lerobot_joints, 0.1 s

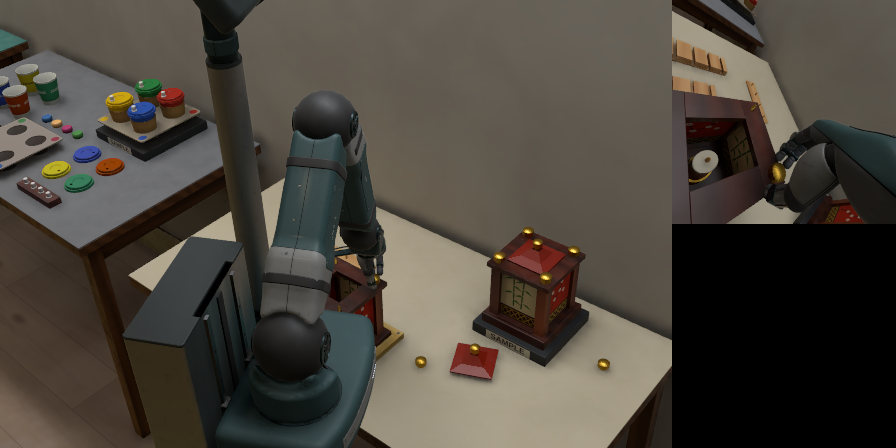R joints -90 39 122 -18 -9, 53 509 186, 9 1 -100, -12 99 0, 34, tips 15 22 124, 24 71 125, 6 71 125. Torso joints 753. Base. Camera 430 -855 1361, -26 77 -59, 96 27 -7
{"j1.pos": -89.7, "j2.pos": 38.9, "j3.pos": 121.6, "j4.pos": -17.9, "j5.pos": -9.0, "grip.pos": 35, "thumb_x.pos": 15.2, "thumb_y.pos": 21.9, "thumb_z.pos": 123.9, "index_x.pos": 23.7, "index_y.pos": 70.6, "index_z.pos": 125.5, "middle_x.pos": 6.0, "middle_y.pos": 70.5, "middle_z.pos": 125.1, "t1.pos": 753.2, "forward.pos": 0.0, "left.pos": 0.0, "turn_left.pos": 0.0}

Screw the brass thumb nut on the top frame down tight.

{"j1.pos": -90.8, "j2.pos": 39.0, "j3.pos": 122.8, "j4.pos": -21.1, "j5.pos": -22.7, "grip.pos": 27, "thumb_x.pos": 15.2, "thumb_y.pos": 26.9, "thumb_z.pos": 123.9, "index_x.pos": 23.7, "index_y.pos": 64.6, "index_z.pos": 125.5, "middle_x.pos": 6.0, "middle_y.pos": 64.5, "middle_z.pos": 125.1, "t1.pos": 753.2, "forward.pos": 0.0, "left.pos": 0.0, "turn_left.pos": 0.0}
